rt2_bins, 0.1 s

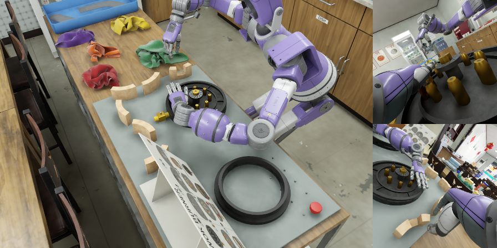R 482 -174 145, 0 0 -100, 71 70 0, 15, tips 15 26 124, 15 68 125, 7 43 74, -10 40 66. L 510 57 23, -7 -46 -88, -6 89 -46, 30, tips 55 -104 74, 27 -144 97, 5 -154 102, -18 -145 97. Base. Camera 679 1052 967, -13 -68 -73, -97 23 -4

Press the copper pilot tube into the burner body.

0 128 128 128 128 128 128 215 128 128 128 128 128 128 128 128 128 128 128 128 128 128 131 128 128 128 175 128 128 128 128 128 128 128 128 128 128 128 128 128 128 128
